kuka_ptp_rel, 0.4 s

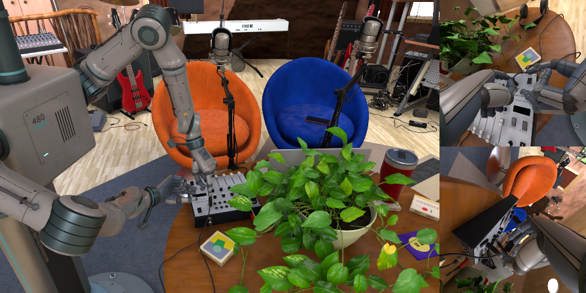R joints 75 5 51 104 -52 58 -165, 389 215 114, 90 39 -20, -42 89 -17, 36, tips 15 22 122, 24 73 123, 6 73 123, -8 31 78, -18 32 70. L joints 132 0 -22 128 -78 41 30, 390 270 117, -23 -3 -97, -93 31 20, 0, tips 32 -78 95, 29 -109 116, 6 -29 74, -8 -26 69, -19 -29 64. Torso joints 718. Camera 718 -512 797, -26 81 -53, 95 31 0

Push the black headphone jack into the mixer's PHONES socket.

R: PTP_REL {A1 0.77, A2 0.33, A3 -0.34, A4 1.01, A5 -0.25, A6 0.61, A7 0.32}
R: GRIP(62.0)
R: SET_thumb({thumb_x -0.1, thumb_y -18.1, thumb_z 0.0})
R: SET_index({index_x 0.1, index_y 17.6, index_z -0.3})
R: SET_middle({middle_x 0.0, middle_y 17.9, middle_z 0.0})
L: PTP_REL {A1 0.58, A2 -0.07, A3 -0.01, A4 -0.02, A5 -0.90, A6 -0.32, A7 1.10}
L: SET_index({index_x -0.3, index_y -2.7, index_z -1.2})
